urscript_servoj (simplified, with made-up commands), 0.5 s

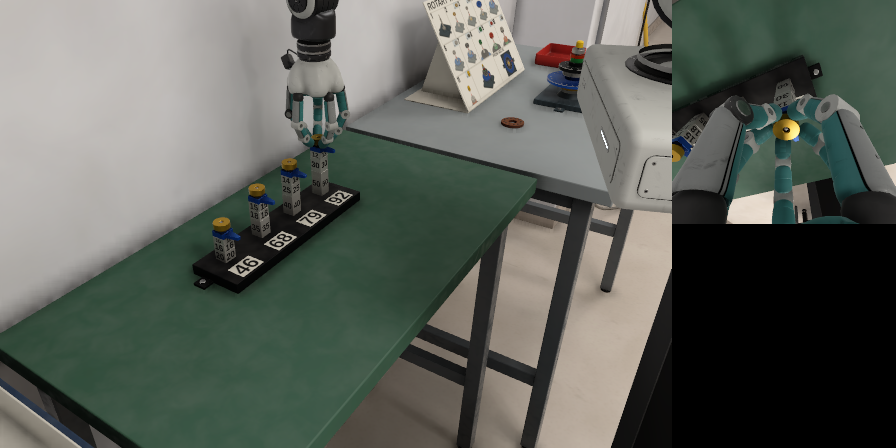R joints 26 50 91 -1 39 162, 575 -277 140, 1 0 -100, -99 14 0, 27, tips 0 -17 146, 19 -7 146, 14 19 147, -15 18 147, -18 -6 147. Torso joints 870. Base. Camera 295 741 599, 20 -83 -53, -97 -22 -2
servoj([0.4600, 0.8688, 1.5806, -0.0170, 0.6890, 2.8353])
rq_move(211)
set_thumb([0.000, -0.017, 0.146])
set_index([0.019, -0.007, 0.146])
set_middle([0.014, 0.019, 0.147])
set_ring([-0.015, 0.018, 0.147])
set_little([-0.018, -0.006, 0.147])
set_torso([0.870])
set_base([0.000, 0.000, 0.0000])

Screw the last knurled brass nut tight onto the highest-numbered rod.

servoj([0.4550, 0.8669, 1.5873, -0.0245, 0.6851, 1.9056])
rq_move(198)
set_thumb([0.000, -0.022, 0.146])
set_index([0.022, -0.008, 0.145])
set_middle([0.016, 0.022, 0.147])
set_ring([-0.016, 0.021, 0.147])
set_little([-0.023, -0.008, 0.147])
set_base([0.000, 0.000, 0.0002])
